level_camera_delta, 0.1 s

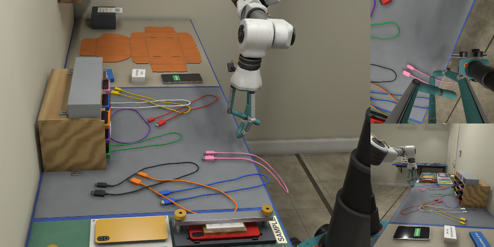R 184 689 1146, -5 100 -3, 100 5 -5, 35, tips 0 54 154, 8 5 199, -8 4 199. Base. Camera 1596, 3 50 86, 100 -5 0

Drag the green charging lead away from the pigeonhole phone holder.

R439495519500484511501t500500500i500500500m500501501 B500500500
